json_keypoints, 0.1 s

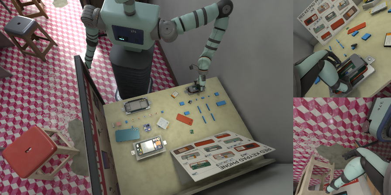R 185 -491 469, 81 -51 -27, 3 50 -87, 81, tips 13 -10 103, 18 89 104, 3 90 105. L 232 516 857, 6 -11 -99, -90 -45 0, 26, tips 12 -13 91, 14 -66 92, 5 -38 54. Base. Camera 800 199 1759, -42 -2 -91, -17 98 6
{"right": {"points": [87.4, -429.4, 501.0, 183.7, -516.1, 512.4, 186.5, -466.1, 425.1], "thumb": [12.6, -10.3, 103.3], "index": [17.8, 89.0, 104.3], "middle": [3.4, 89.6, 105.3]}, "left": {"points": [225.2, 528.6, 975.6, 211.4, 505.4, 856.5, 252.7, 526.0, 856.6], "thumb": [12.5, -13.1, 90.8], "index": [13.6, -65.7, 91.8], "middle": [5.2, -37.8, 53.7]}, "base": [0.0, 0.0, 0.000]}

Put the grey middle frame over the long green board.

{"right": {"points": [87.3, -429.6, 500.9, 183.6, -516.3, 512.2, 186.4, -466.2, 425.0]}, "left": {"points": [224.7, 528.2, 972.5, 217.7, 508.7, 853.3, 245.4, 522.5, 853.4], "thumb": [12.5, -15.9, 90.4], "index": [14.1, -60.7, 90.5], "middle": [5.2, -37.8, 53.6]}, "base": [-0.1, -0.1, 0.000]}
